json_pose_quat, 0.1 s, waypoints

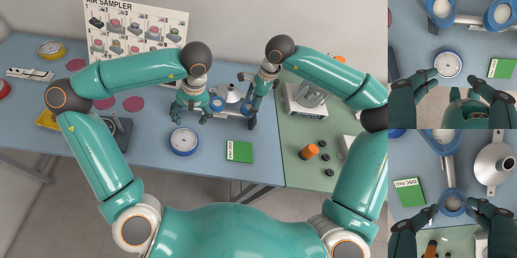R 536 -72 115, 1 -1 -100, 100 -10 1, 50, tips 0 -33 145, 12 35 146, -12 33 147. L 417 143 146, 0 0 -100, 0 -100 0, 55, tips 0 37 145, 12 -35 147, -12 -35 147. Base. Camera 73 134 658, 52 -1 -86, 10 -99 7
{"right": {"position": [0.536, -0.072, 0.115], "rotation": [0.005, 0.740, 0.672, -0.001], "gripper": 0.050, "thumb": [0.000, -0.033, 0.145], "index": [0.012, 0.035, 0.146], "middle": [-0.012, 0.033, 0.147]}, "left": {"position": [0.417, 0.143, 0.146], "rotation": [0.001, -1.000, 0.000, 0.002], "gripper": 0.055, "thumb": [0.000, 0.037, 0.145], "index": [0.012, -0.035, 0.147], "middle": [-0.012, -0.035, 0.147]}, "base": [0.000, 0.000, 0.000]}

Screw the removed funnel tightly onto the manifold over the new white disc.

{"right": {"position": [0.536, -0.071, 0.113], "rotation": [0.005, 0.824, 0.567, -0.002], "gripper": 0.035, "thumb": [0.000, -0.008, 0.137], "index": [0.012, 0.015, 0.141], "middle": [-0.012, 0.016, 0.143]}, "left": {"position": [0.418, 0.143, 0.146], "rotation": [0.000, -1.000, 0.000, 0.000], "thumb": [0.000, 0.037, 0.146], "index": [0.012, -0.036, 0.147], "middle": [-0.012, -0.036, 0.147]}, "base": [-0.001, 0.000, 0.000]}
